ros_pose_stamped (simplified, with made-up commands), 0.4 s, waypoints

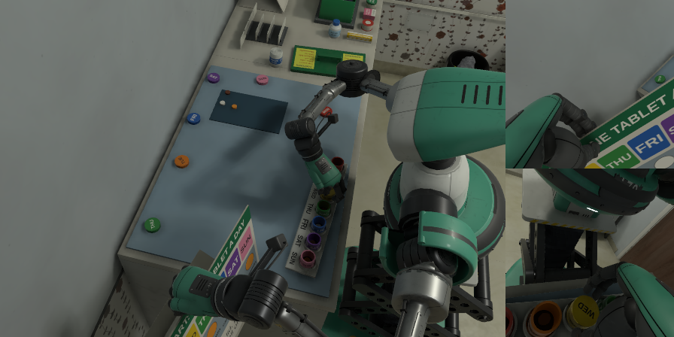R 292 -61 64, -10 -12 -99, -79 62 0, 49, tips 16 15 124, 25 78 125, 6 79 125, -10 41 57, -22 41 51. L 495 461 365, 14 -3 -99, -97 20 -14, 0, tips 14 -39 124, 23 -53 125, 5 -53 124, -10 -43 56, -22 -42 51. Base. Camera 335 755 1172, 13 -59 -79, -97 -25 2
right_pose: {position: {x: 0.2920, y: -0.0611, z: 0.0641}, orientation: {x: 0.436, y: -0.897, z: 0.032, w: 0.070}}
right_gripper: {position: 0.0491}
right_thumb: {thumb_x: 0.0160, thumb_y: 0.0145, thumb_z: 0.1245}
right_index: {index_x: 0.0246, index_y: 0.0782, index_z: 0.1254}
right_middle: {middle_x: 0.0056, middle_y: 0.0790, middle_z: 0.1247}
right_ring: {ring_x: -0.0097, ring_y: 0.0411, ring_z: 0.0572}
right_little: {little_x: -0.0218, little_y: 0.0409, little_z: 0.0514}
left_pose: {position: {x: 0.4945, y: 0.4606, z: 0.3648}, orientation: {x: -0.630, y: 0.773, z: -0.053, w: 0.044}}
left_gripper: {position: 0.0000}
left_thumb: {thumb_x: 0.0140, thumb_y: -0.0387, thumb_z: 0.1237}
left_index: {index_x: 0.0227, index_y: -0.0527, index_z: 0.1249}
left_middle: {middle_x: 0.0053, middle_y: -0.0526, middle_z: 0.1245}
left_ring: {ring_x: -0.0100, ring_y: -0.0427, ring_z: 0.0560}
left_little: {little_x: -0.0217, little_y: -0.0419, little_z: 0.0510}
base: {forward: 0.0000, left: 0.0000, turn_left: 0.000}

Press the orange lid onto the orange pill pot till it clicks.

right_pose: {position: {x: 0.2922, y: -0.0610, z: 0.0658}, orientation: {x: 0.436, y: -0.897, z: 0.032, w: 0.070}}
right_gripper: {position: 0.0534}
right_thumb: {thumb_x: 0.0154, thumb_y: 0.0119, thumb_z: 0.1244}
right_index: {index_x: 0.0239, index_y: 0.0819, index_z: 0.1254}
right_middle: {middle_x: 0.0063, middle_y: 0.0817, middle_z: 0.1254}
right_ring: {ring_x: -0.0097, ring_y: 0.0401, ring_z: 0.0632}
right_little: {little_x: -0.0208, little_y: 0.0395, little_z: 0.0585}
left_pose: {position: {x: 0.4941, y: 0.4603, z: 0.3659}, orientation: {x: -0.630, y: 0.773, z: -0.053, w: 0.045}}
left_thumb: {thumb_x: 0.0144, thumb_y: -0.0498, thumb_z: 0.1197}
left_index: {index_x: 0.0223, index_y: -0.0471, index_z: 0.1223}
left_middle: {middle_x: 0.0051, middle_y: -0.0457, middle_z: 0.1206}
left_ring: {ring_x: -0.0104, ring_y: -0.0422, ring_z: 0.0558}
left_little: {little_x: -0.0212, little_y: -0.0419, little_z: 0.0509}
